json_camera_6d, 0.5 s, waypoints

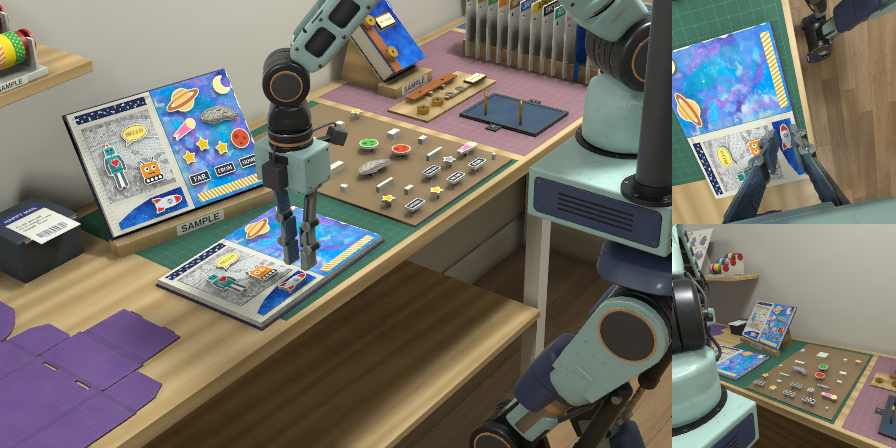R -55 43 1678, 5 87 49, 80 26 -55, 21. Base. Camera 917, -4 -87 -49
{"arm": {"position": [-0.055, 0.043, 1.678], "rotation": [0.602, -0.414, 0.682, 0.797, 0.259, -0.546], "gripper": 0.021}, "base": [0.000, 0.000, 0.000]}

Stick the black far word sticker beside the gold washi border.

{"arm": {"position": [0.063, -0.045, 1.786], "rotation": [0.609, -0.417, 0.674, 0.791, 0.259, -0.555], "gripper": 0.028}, "base": [0.000, 0.000, 0.000]}
